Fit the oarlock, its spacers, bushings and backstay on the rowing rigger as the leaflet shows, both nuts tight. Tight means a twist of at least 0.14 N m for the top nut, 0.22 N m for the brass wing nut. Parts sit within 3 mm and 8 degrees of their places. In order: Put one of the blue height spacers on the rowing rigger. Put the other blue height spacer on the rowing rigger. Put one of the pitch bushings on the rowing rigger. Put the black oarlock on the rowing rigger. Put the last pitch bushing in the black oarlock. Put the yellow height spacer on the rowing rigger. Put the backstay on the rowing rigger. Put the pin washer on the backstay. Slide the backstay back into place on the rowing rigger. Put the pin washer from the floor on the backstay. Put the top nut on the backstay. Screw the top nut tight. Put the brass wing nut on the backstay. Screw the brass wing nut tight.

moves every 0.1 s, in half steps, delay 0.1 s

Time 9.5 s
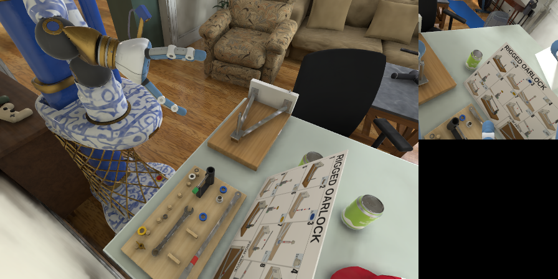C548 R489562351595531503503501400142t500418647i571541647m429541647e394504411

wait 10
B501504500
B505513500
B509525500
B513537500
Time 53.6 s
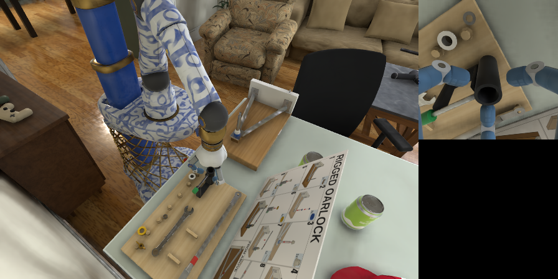C548 R503648344500600500600500494044t500470632i526515632m474515632e464539398

R500500500t500503500i496498500m504498500
hold
Rt500504500i496498500m504498500
Rt500505500i496498500m504498500
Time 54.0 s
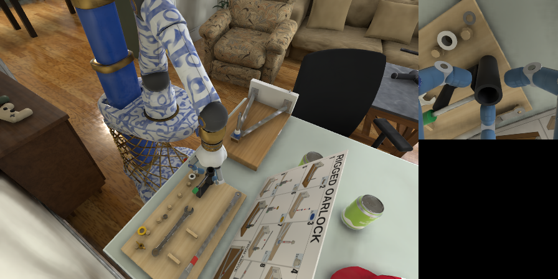C548 R503648344500600500600500494037t500473632i523513632m477513632e464539398

Ri496498500m504498500
Rt500503500i496498500m504498500
Rt500503500i496498500m504498500
Rt500503500i496498500m504498500
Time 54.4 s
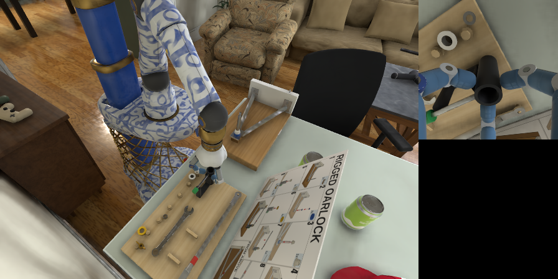C548 R503648344500600500600500494028t500477632i519511632m481511632e464539398

Rt500503500i496498500m504498500
Rt500499500i499500500m501500500
Rt500502498i495497497m505497497
Rt500506496i490494493m510495493
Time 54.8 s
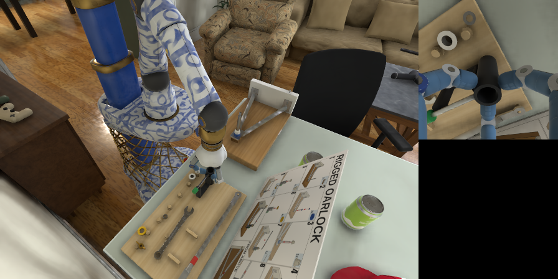C548 R503648344500600500600500494026t500478633i518510633m483510633e464539398

Rt500510494i487492490m513493490
Rm512493492
Ri488494492
Rm511493493
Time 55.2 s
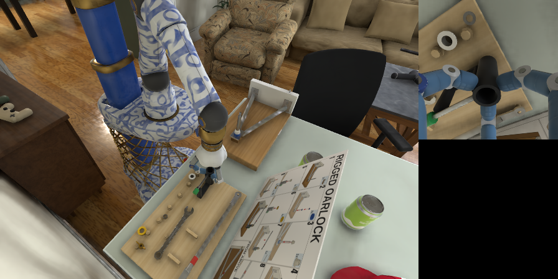C548 R503648344500600500600500494022t500479631i516509631m484509631e464539398

hold
hold
R500486500
R500470500
R500448502493506495500
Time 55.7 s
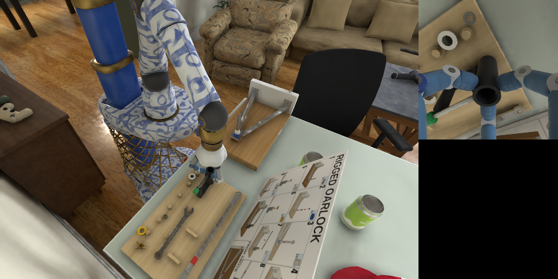C548 R503646344500600500600500494022t500479631i516509631m484509631e463538399

R501430504483512489500
R502426510478516485500
R505432511475518481500
R506440515475518479500
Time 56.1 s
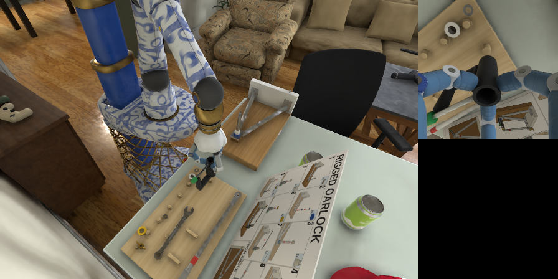C548 R503633344507599489599491486022t500479631i516509631m484509631e459533411

R506444519477518479500
R509448521478518476500
R511450522480518474500
R514450525484518473500
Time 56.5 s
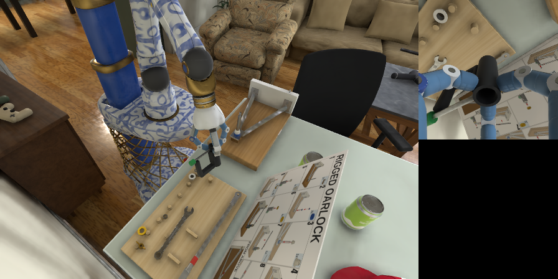C548 R505620348521593469593471476022t500479631i516509631m484509631e452529429

R515452531487518472500
R519454537493518471500
R522454542500518473500
R526456543515518484500
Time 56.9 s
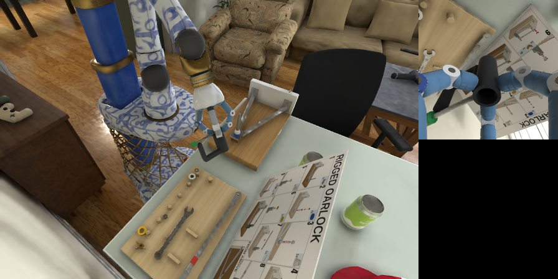C548 R509609354534583456580449468022t500479631i516509631m484509631e446530446

R528462543528518496500
R530468540533518503500
R530472540533516509500
R528478541532516513500
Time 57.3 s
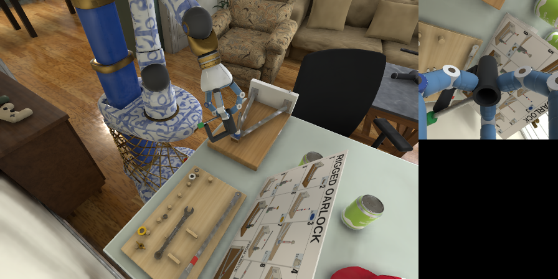C548 R516600366533589467570454446022t500479631i516509631m484509631e446530448

R530482542532516515500t500508496i489493493m511492492
R531486544531516518500
R533488546529516520500
R534494550528516522500
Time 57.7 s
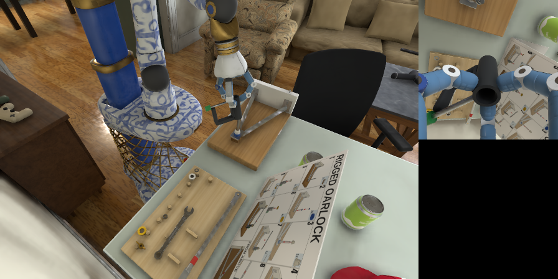C548 R522597375520596482567473430022t500479632i516509631m484509631e450529441

R534500552524516523500
R534512548517514521500
R525520537512510516500
R513514522
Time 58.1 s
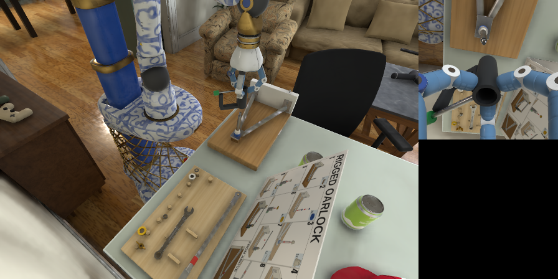C548 R529597386503600497560496420022t500479632i516509632m484509631e457530428

hold
hold
hold
R498520500500502500500
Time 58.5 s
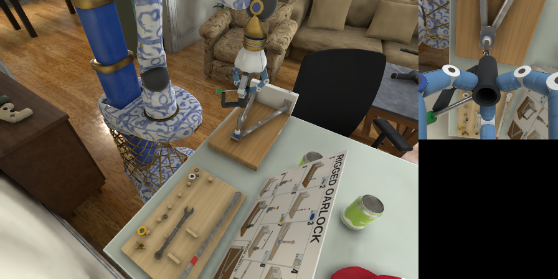C548 R530599389500600500558500419022t500479632i516509632m484509631e458530426

R494540501500506502500
R496540499
R498534500
R498530502
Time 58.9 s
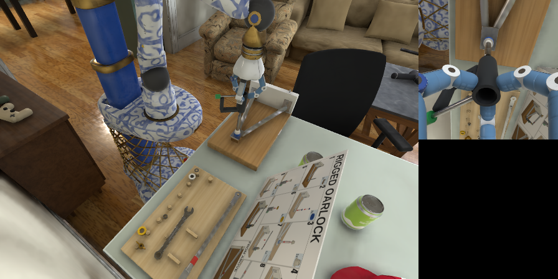C548 R530606389499600500556501417022t500479632i516509632m484509631e459530425

R500530500
R500534500
R500540500
R498548500
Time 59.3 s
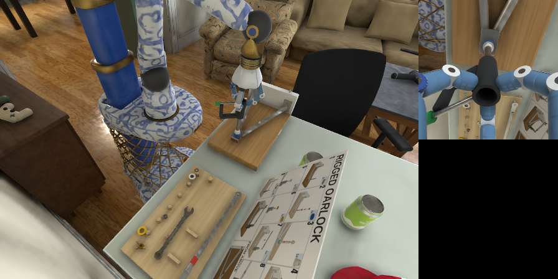C548 R530613389499600500556501417022t500479632i516509632m484509631e460531424

R500554500
R500556500
R498554500e507506476
R498542500
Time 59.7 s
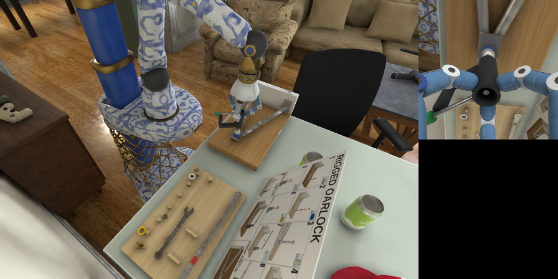C548 R530625389499600500556501417022t500479632i516509632m484509631e462532420

R500528500t500507496i492495495m508494494
R500514502t500502499i497498499m503498499
Rt500499500i501500500m499500500
Rt500499500i501501500m499501500
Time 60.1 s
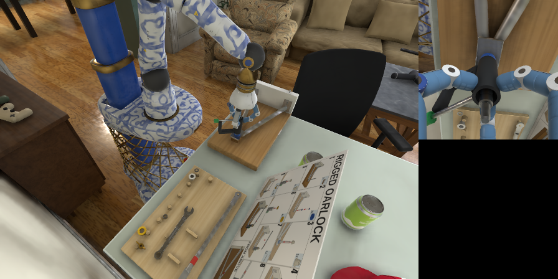C548 R530632389499600500556501417023t500479632i516509631m484509631e463533417

Rt500498500i502501500m498501500
Rt500498500i502501500m498501500
Rt500494500i506503500m495503500
Rm495503501
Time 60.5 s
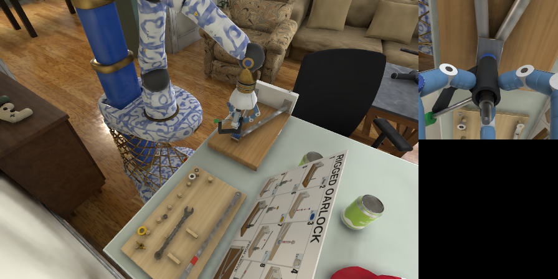C548 R530632389499600500556501417030t500475632i519510632m481510632e463533417

Rt500497501i504503501m496503501
Rt500500501
hold
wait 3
R500474500t500502499i499499499m501499499
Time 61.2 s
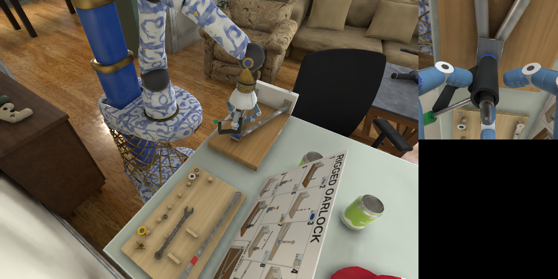C548 R530632389499600500556501417038t500473633i523513633m477513632e463533417

R500446498t500505498i496497498m504498498
R500430498500502498500t500502500i499499500m501500500
R495428495497502495500t500503499i497498499m503499499
R479444480493506487500t500499501i501501501m499500501
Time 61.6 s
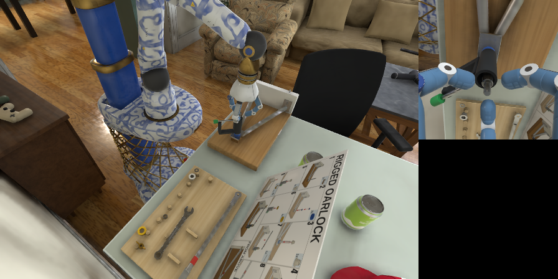C548 R529620389501600500556499417032t500476632i521512632m479512631e459531424

R463464463487510480500
R455484457482512475500
R453496457480512474500
R454504459478512474500
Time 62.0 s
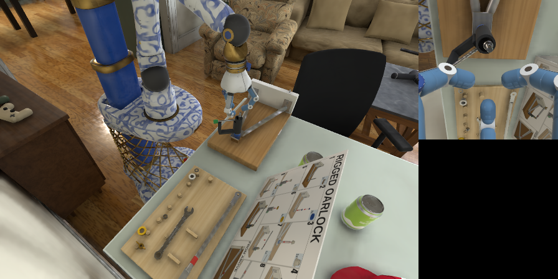C548 R523613382514599490549485414033t500475632i521512632m478512632e453529436

R456508461478514476500
R456512461476516477500
R456516459475516479500
R456522459475516481500
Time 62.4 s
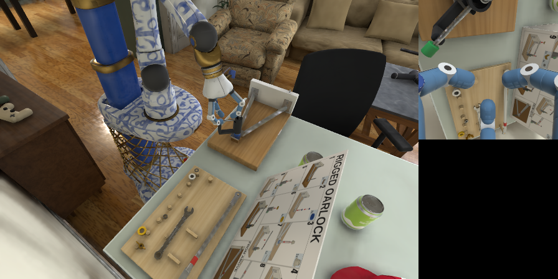C548 R513615373531591472535462414034t500475632i522512632m478512632e447531450

R453526455478518485500
R450532452491522496500
R451538450506522507500
R458540452518520514500
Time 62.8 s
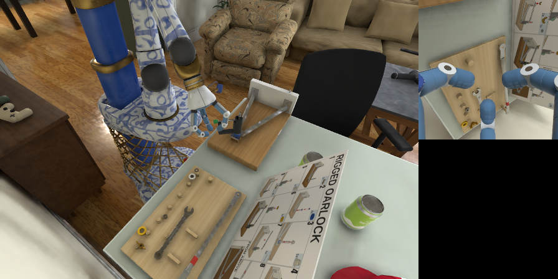C548 R502621361533583456517448416034t500475632i522512632m478512632e446531449

R464540459526518517500
R469540464529516518500
R474542469529514518500
R477546472528514516500
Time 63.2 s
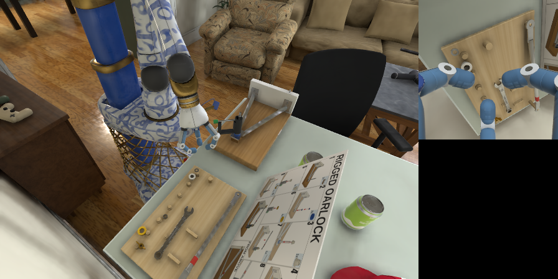C548 R494630353519593468512465407034t500475632i522512632m478512632e451529435

R480550474530514516500
R482558477530512516500
R485564481528510514500
R491558490521508510500e508526418
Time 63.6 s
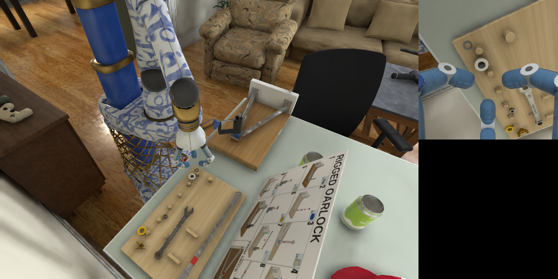C548 R489643348504600492504492400034t500475632i522512632m478512632e455534407

R497544495512506506500e503520444
R500522498505502503500
hold
R500500502500500500500
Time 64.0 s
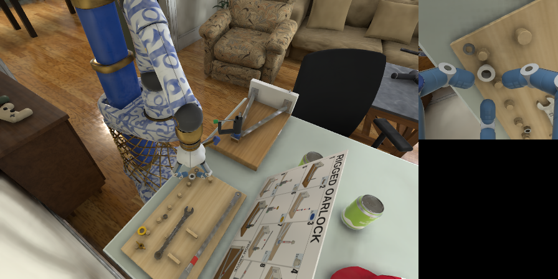C548 R488651346500600500501500400034t500475632i522512632m478512632e455537400

hold
R498502500500502500500
R496512501500506500500
R494522501500510500500
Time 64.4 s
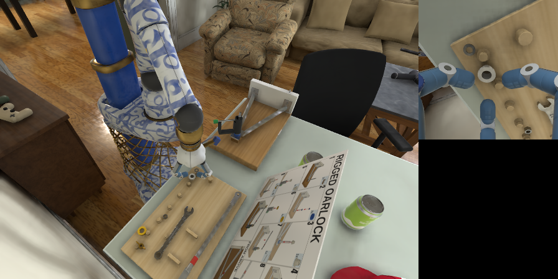C548 R487652347500600500500500400034t500475632i522512632m478512632e455537399

R496528501
R498528500
R500526500
R500520500
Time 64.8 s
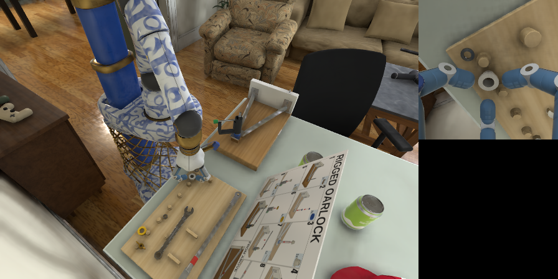C548 R487658347500600500496500400034t500475632i522512632m478512632e456539395

hold
R500502500
R500500500
Rt500505500i496498500m504498500
hold
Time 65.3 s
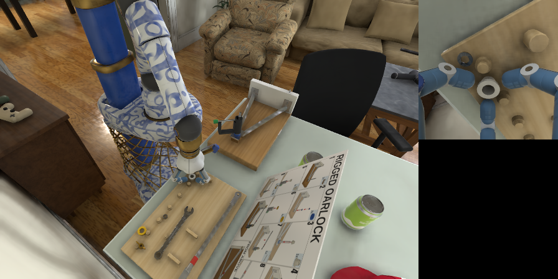C548 R487660347500600500496500400034t500475632i522512632m478512632e457539395

Rt500505500i496498500
Rt500503500i496498500m504498500
Rt500503500i496498500m504498500
Rt500503500i496498500
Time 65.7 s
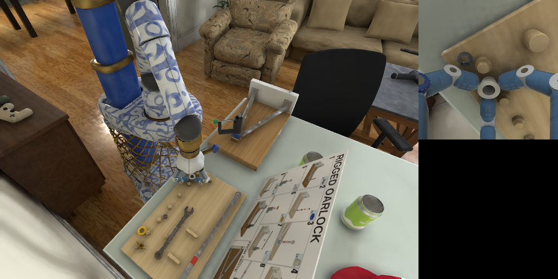C548 R487660347500600500496500400023t500481633i517510632m483510632e457539395

Rt500499500i500499500m500501500
Rt500500499i497498498m503499498
Rt500502497i495497496m506497496
Rt500505496i493496495m507496495
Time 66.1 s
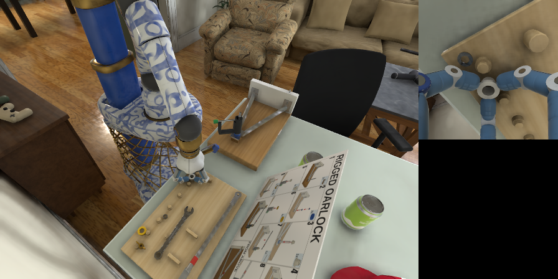C548 R487660347500600500496500400021t500481632i516509632m484509632e457539395

Rt500504498i495498497m505497497
hold
Rm504497498
hold
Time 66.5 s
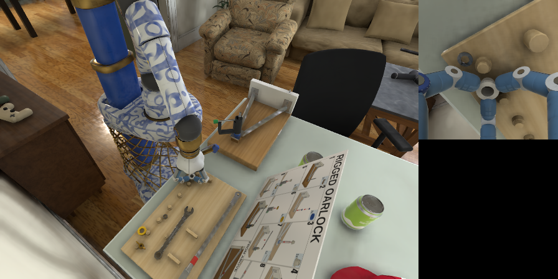C548 R487660347500600500496500400019t500482632i515509631m485509631e457539395

Ri495497497
R500492500m505496497
R500480500t500504498
R500458502500496500500
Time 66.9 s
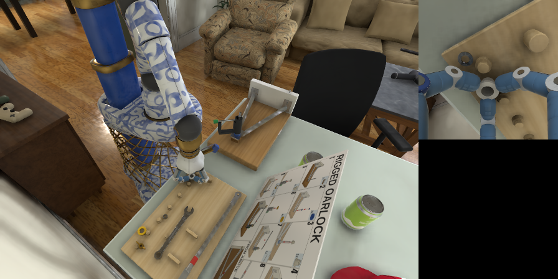C548 R487659347500600500496500400019t500482632i515509631m484508632e456539396

R503432503500490500500
R510412510500484500500
R518402516500480500500
R527402527502476500500
